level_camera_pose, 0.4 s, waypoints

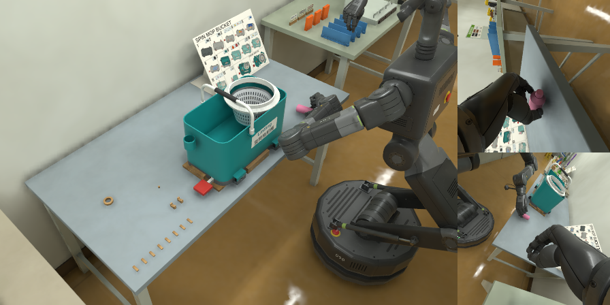R 578 862 1676, 0 100 0, -70 0 -71, 0, tips 16 43 124, 24 52 125, 6 49 125, -10 42 60, -21 40 55. L 372 1119 1390, -57 73 38, -54 1 -84, 19, tips 15 -22 124, 15 -68 125, 7 -44 65, -10 -40 58, -21 -40 52. Base. Camera 1848, 0 71 71, 100 0 0
R644716669500600500430500429000t500500500i500500500m500500500r500500500l500500500 L593780597443573538446501416019t500500500i500500500m500500500r500500500l500500500 B500500500

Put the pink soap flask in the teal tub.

R645716669t500503499i500498499 L593775598454582533460513409004t501487497i501512497m500499497r499499499l500499499
